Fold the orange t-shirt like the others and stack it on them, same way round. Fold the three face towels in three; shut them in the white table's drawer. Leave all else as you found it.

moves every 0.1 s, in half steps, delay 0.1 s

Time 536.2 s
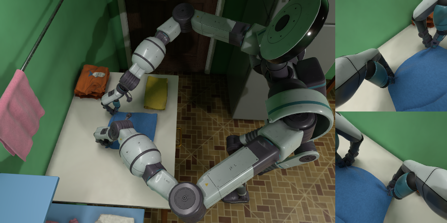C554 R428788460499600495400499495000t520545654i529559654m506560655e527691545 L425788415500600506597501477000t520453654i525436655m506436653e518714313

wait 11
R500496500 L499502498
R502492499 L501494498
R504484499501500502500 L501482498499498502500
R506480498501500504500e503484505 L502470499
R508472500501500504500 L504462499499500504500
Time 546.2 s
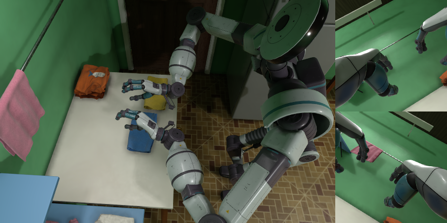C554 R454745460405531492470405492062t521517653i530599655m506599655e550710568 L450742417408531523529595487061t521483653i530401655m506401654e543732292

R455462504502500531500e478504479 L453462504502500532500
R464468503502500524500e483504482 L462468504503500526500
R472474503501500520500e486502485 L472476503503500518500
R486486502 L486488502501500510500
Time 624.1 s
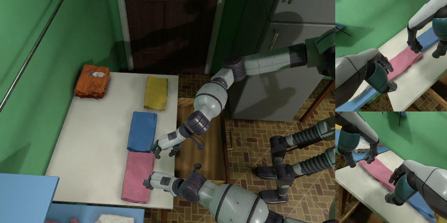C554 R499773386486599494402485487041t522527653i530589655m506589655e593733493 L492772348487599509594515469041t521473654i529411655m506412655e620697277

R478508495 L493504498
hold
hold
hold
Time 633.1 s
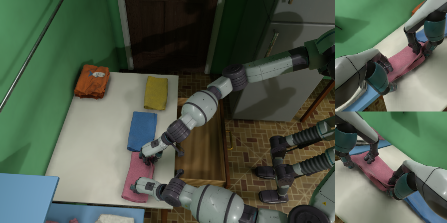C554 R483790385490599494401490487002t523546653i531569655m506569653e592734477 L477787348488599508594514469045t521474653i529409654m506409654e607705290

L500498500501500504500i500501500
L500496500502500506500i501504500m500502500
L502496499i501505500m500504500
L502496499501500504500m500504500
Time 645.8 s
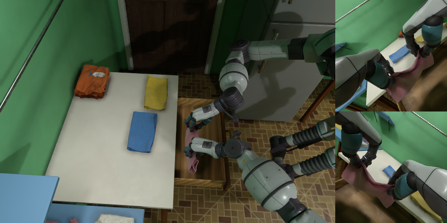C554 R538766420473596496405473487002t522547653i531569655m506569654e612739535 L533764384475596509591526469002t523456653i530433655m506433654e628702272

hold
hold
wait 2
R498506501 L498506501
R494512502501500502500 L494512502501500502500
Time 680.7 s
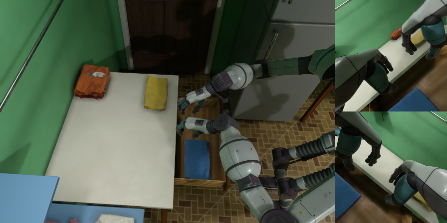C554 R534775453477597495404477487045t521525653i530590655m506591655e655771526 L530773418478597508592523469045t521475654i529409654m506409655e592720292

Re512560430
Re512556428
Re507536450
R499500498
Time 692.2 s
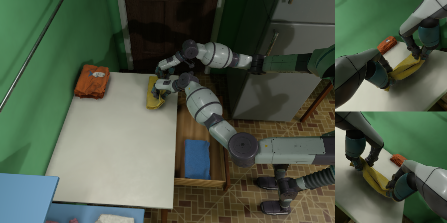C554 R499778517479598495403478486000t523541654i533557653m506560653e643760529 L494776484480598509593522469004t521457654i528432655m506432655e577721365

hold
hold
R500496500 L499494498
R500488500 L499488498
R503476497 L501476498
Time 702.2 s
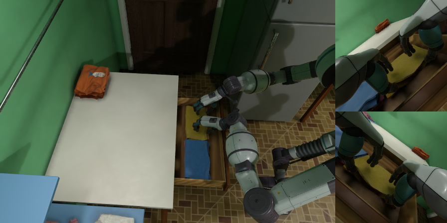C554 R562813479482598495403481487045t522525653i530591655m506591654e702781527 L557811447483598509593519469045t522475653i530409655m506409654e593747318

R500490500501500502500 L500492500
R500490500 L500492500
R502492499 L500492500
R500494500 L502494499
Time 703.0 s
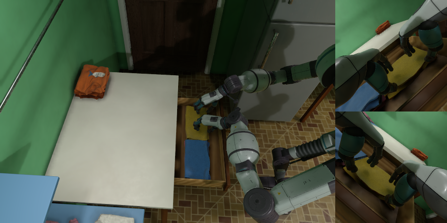C554 R562811479481598496403480487045t522525653i530591655m506591654e702781528 L558808446482598509593520469045t522475653i530409654m506409654e593746317

R500490500 L500490500499500502500
R500476500499500502500 L500478500
R501462502 L501464502499500502500e490484501
R502456499499498502500 L500456500499500504500e487478499
R502448493499498504500 L501446496e488476493
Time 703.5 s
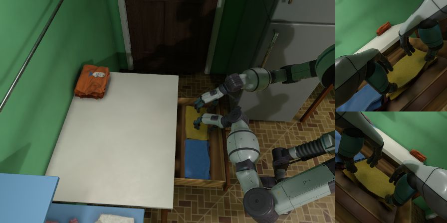C554 R562805480479598495403479487045t522525653i530591655m506591654e701779530 L558803447480598508593521469045t522475653i530409654m506409654e591744318

R503446487 L501444489501500504500e490476486
R501446479501500504500 L501446479e494476479
R501450473 L499450471499500502500e497474472
R502456468501500502500 L500456469499500502500e498476469
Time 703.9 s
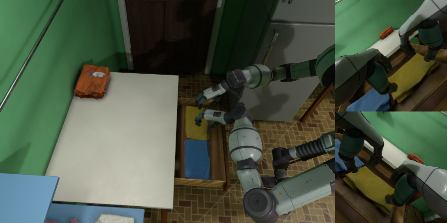C554 R562794476476597495404476486045t522525653i530591655m506591654e698779530 L558791443478597509592524469045t522475653i530409654m506409654e590739313

R502462468 L502464468501500502500e500478469
R501472473 L501472473
R501478479501500502500 L499478480
R499490488 L499488490
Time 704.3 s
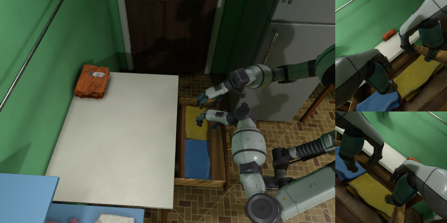C554 R563786470475597495404475486045t522525653i530591655m506591654e694781528 L558784437476597509592525469045t522475653i530409654m506409654e590735307

hold
R500500500
L500502500
hold
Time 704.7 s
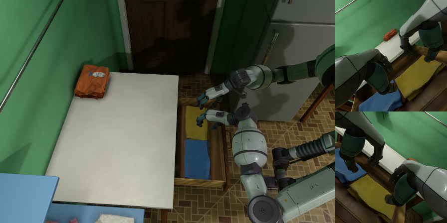C554 R563786469475597495404475486045t522525653i530591655m506591654e694781528 L558783437477597509592525469045t522475653i530409654m506409654e590735307

hold
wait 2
L499500498
hold
hold
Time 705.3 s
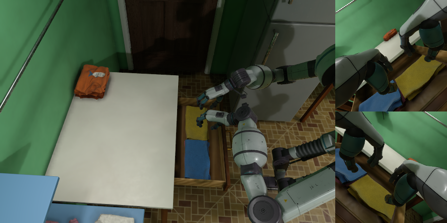C554 R563786469475597495404475486045t522525653i530591655m506591654e694781528 L558783436477597509592525469045t522475653i530409654m506409654e590735307

hold
R499496502499502498500 L514500498501498504500t500497500i500503500m500503500
R498490507501504498500 L530500496502498506500t500495500i500505500m500504500
R496484509501506496500 L546502494500498508500m500504500e508516500
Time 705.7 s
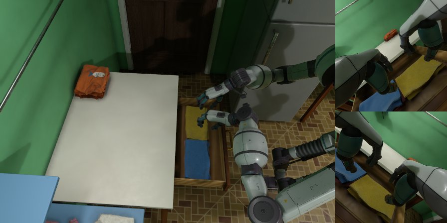C554 R562785470476597495404475487045t522525653i530591655m506591654e694781528 L560783436475596509592527470042t522473653i530411654m506411654e590735307

R495480514501510496500 L556500491501496510500t499496500i500505500m500504500e509518504
R492478517502512493500 L566502491504496514500t499496500i500505500m500504500e514528507
R491478519502514493500 L570504492504496514500t500496500i500505500m500504500e517534508
R489474520502516491500 L572504491502496514500t500496500i500505500m500504500e516536512
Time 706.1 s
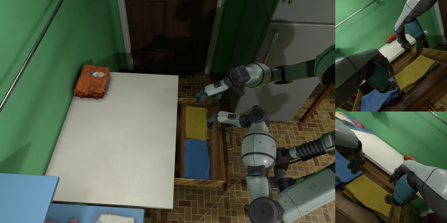C554 R561780473480598498402480495045t522525653i530591655m506591654e688781527 L573783434466593511589536473029t521467653i530418655m506417654e594742307

R489474520502518491500 L572504491502494516500t500496500i500505500m500504500e515538517
R487474520500520492500 L574508491502496516500t500496500i500505500m500504500e517540518
R485474523500520492500 L572512491502496516500t500496500i500505500m500504500e519542518
R483474523499520490500 L570518490504496515500t500496500i500505500m500504500e520542520
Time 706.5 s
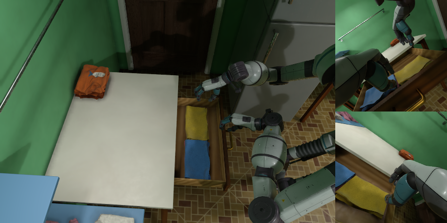C554 R559775478485599500401485509045t522525653i530591655m506591654e679780525 L588784432455589512586546477019t521462653i530424655m506422654e597750310

R481476524499522490500 L568528490504496514500t500495500i500505500m500504500e522544521
R481478524500524492500 L566536491502496514500t500495500i500505500m500504500e536554517
R481476524500524492500 L560540492502496514500t500495500m500504500e561572504
R481478522499524490500 L552552494502498514500t500496500m500504500e584584488
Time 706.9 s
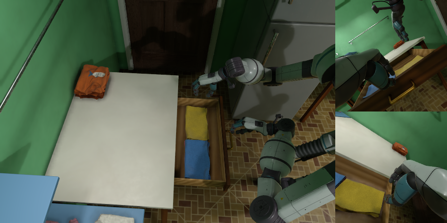C554 R555770483492600501404492525045t522525653i530591655m506591654e669780522 L601790430446583513581555481008t522457653i530430655m506427654e605761312

R480480520499526490500 L542562495504500514500t500498499i500502499m499500500e593582477
R482484517500526492500 L528568497503500512500t500493498i500505498m500502499e596572470
R483488515498522494500 L518570497503500510500t500499500i500499500m500502500e591560469
R486490510499518496500 L512568497502500508500t500497499i500501500m500501500
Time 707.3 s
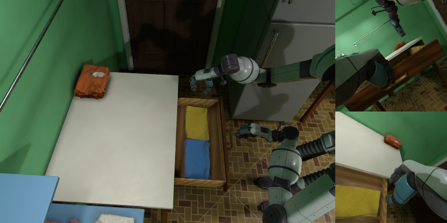C554 R552767487498600500409498541045t522525653i530591655m506591654e661779520 L607802429440579514577562482000t522452652i530433653m506429654e620774309

R489494507499516496500 L508562498t501494498i500504499m500502499
R493496504499512498500 L502550499501500504500t501490497i500507498m500503499
R494498502 L500538500t501493498i500505498m500502499
R498500501502504499500 L502520499t500500501i499500500m500499501
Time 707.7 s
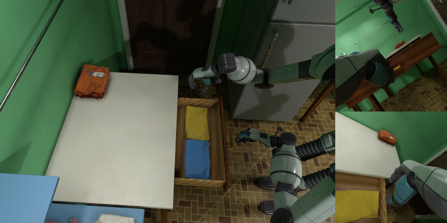C554 R550766488500600499413500550045t522525653i530591655m506591654e656778517 L608813429437576514574565483000t522448651i530434654m506432653e630779306

Lt499505502i500497501
L500500500i500497501
hold
Lt500502500
hold
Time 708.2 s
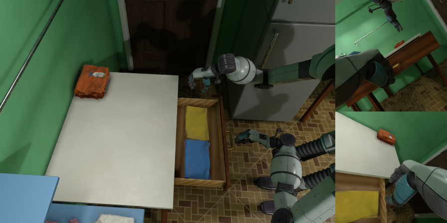C554 R550766488500600500414500551045t522525653i530591655m506591654e655778516 L608815429437576514574564483002t521453653i530431655m506430654e631780306

hold
L501500502
hold
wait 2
L494500500e492494500
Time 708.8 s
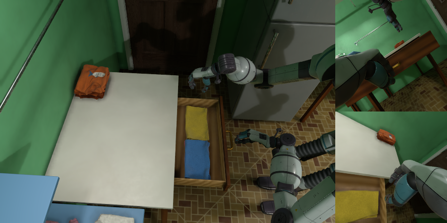C554 R550766488500600500414500551045t522525653i530591655m506591654e655778517 L609815429437576514574564483003t521454653i530431655m506430654e631780306

L488500501e487492499
L482502501
L478504502502502499500
L473502501
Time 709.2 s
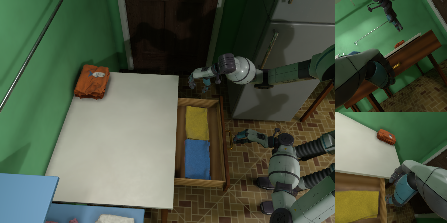C554 R550766488500600500414500551045t522525653i530591655m506591654e655778516 L605815430437576515574565482002t521454653i530431655m506431654e629779306

L469502500500500500500
L465504501m500497502e484488500
L463504502m500496503e481486499
L463504502m500495503e483488498
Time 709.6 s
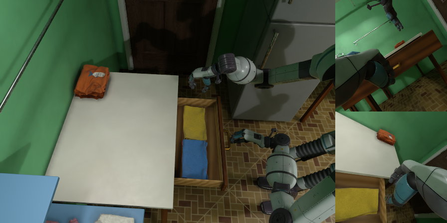C554 R550766488500600500414500551045t522525653i530591655m506591654e655778517 L600815430437576515574565482001t521454653i530431655m506434653e627777306

R498502501 L465504501
L465504501m499495502
L463504502m499495502
L463504502m499494502
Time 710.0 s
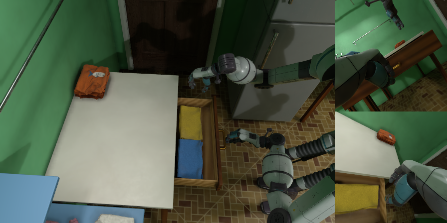C554 R550766488500600500414500551045t522525653i530591655m506591654e655778517 L593815431437576515574565482002t521454653i530431655m506432654e624775305

L465504501e483486498
L465502501
L463502502
L465502501m500495502
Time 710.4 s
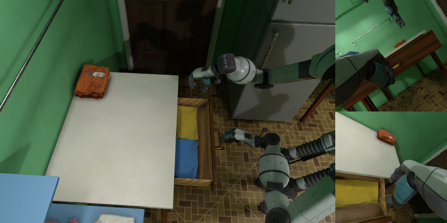C554 R550766488500600500414500551045t522525653i530591655m506591654e655778516 L587815431437576515574565482002t521454653i530431655m506431654e621773305

L465502499
L465502501e485488498
L465504501m499494502e484486500
L465504501e485488500
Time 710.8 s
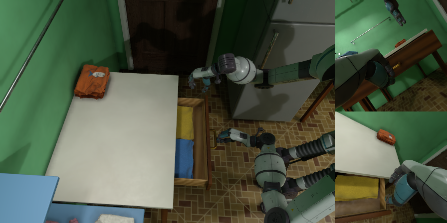C554 R550766488500600500414500551045t522525653i530591655m506591654e655778516 L581815431437576515574565482002t521454653i530431655m506431654e620772305

L465502501m499495502e487490499
L465502501e489490499
L463502502e489490499
L463502502m500496502e490490501
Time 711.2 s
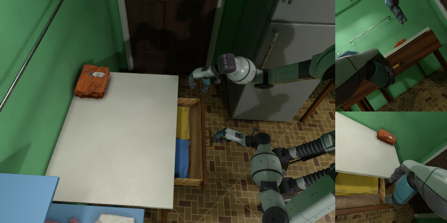C554 R550766488500600500414500551045t522525653i530591655m506591654e655778517 L575815432437576515574565482003t521454653i530431655m506430654e617770306

L465502501e487490499
L465502499
L465504501
L465504501
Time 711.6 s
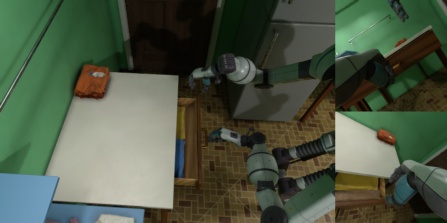C554 R550766488500600500414500551045t522525653i530591655m506591654e655778516 L569815432437576515574565482003t521454653i530431655m506430655e615768306

L465504501
L463504502e486488502
L463504502e484486502
L465502501m500497502
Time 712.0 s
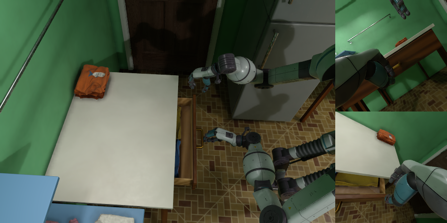C554 R550766488500600500414500551045t522525653i530591655m506591654e655778517 L562815433437576515574565482003t521454653i530431655m506430655e613766307

L465504501
L465504501
L465504501
L465504501m499497501e486488504
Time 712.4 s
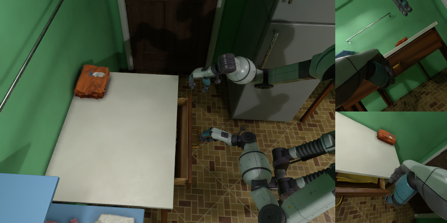C554 R550766488500600500414500551045t522525653i530591655m506591654e655778517 L555815433437576515574565482003t521454653i530431655m506430655e611765307

L463504502e485486504
L463504502
L465504499
L465504499
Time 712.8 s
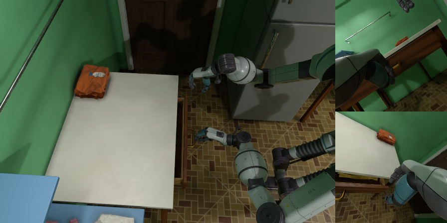C554 R550766488500600500414500551045t522525653i530591655m506591654e655778517 L549815434437576515574565482003t521454653i530431655m506431655e609763308

L465504499
L467504499e488490503
L468504498e488488503
L473504499m500497501
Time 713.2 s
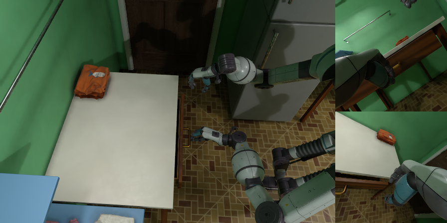C554 R550766488500600500414500551045t522525653i530591655m506591654e655778517 L543815434437576515574565482002t521454653i530431655m506431655e607762309

L479504499
Lm500496501
hold
hold
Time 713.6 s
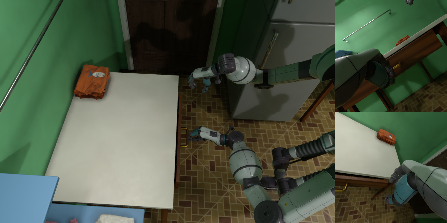C554 R550766488500600500414500551045t522525653i530591655m506591654e655778516 L541815434437576515574565482002t521454653i530431655m506431654e607761310

L493504498
L489504499
L487504499
L487504499
L489504499
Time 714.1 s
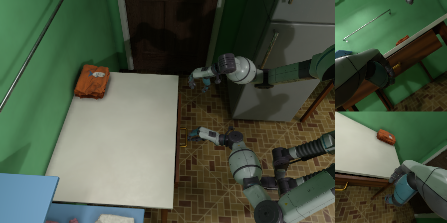C554 R550766488500600500414500551045t522525653i530591655m506591654e655778516 L540815434437576515574565482002t521454653i530431655m506431654e607761310

L487504499
L487504499
L487504499
L487504499
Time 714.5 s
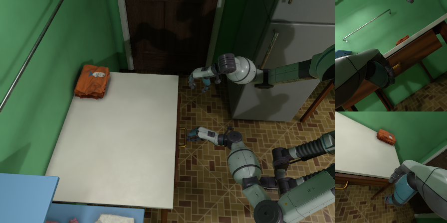C554 R550766488500600500414500551045t522525653i530591655m506591654e655778516 L539815435437576515574565482002t521454653i530431655m506431654e606761310

L487504499
L487504499
L487504499
L487504499m499495502e490492503
